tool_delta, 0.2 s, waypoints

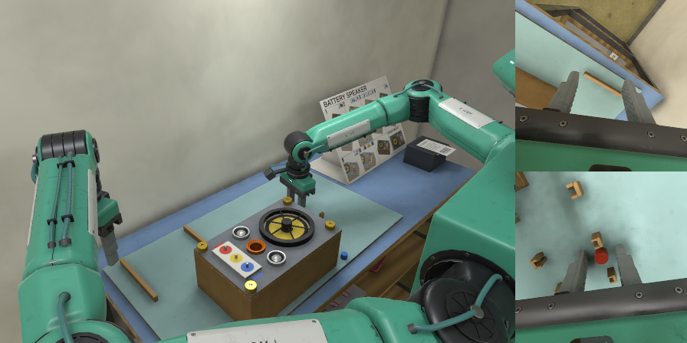R 116 692 942, 0 100 0, -55 0 84, 36. L -295 494 531, 0 100 1, -92 0 39, 56. Base. Camera 716, 0 51 86, 100 0 0

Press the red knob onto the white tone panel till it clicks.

R500500500500501500468 L500500500500500500500 B500500500
